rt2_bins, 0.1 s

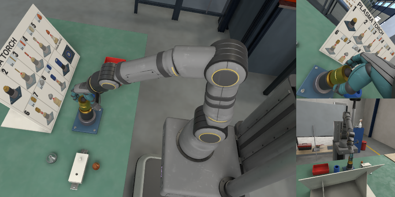R 487 -69 139, -2 1 -100, 95 -30 -2, 48, tips 12 8 104, 18 69 105, 3 70 105. Base. Camera 304 345 815, -5 -57 -82, -99 -9 12

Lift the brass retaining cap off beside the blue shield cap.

0 128 128 128 127 127 99 102 128 128 128 128 128 128 128 128 128 128 128 128
